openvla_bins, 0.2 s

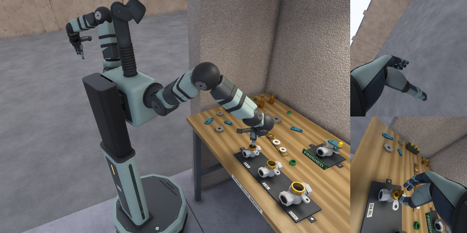R 348 109 1016, 6 81 58, 23 -57 79, 26, tips 13 20 104, 20 59 106, 5 58 105, -8 34 56. L -613 -404 1504, 5 80 60, 42 53 -74, 81, tips 13 10 103, 18 -89 104, 3 -89 105, -11 -90 102. Base. Camera 810, -7 -81 -58

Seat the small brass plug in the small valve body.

129 127 129 127 107 113 81 128 128 128 128 128 128 128 128 128 128 128 128 128 128 128 128 128 128 255 128 128 128 128 128 128 128 128 128 128 128 128 128 128 128
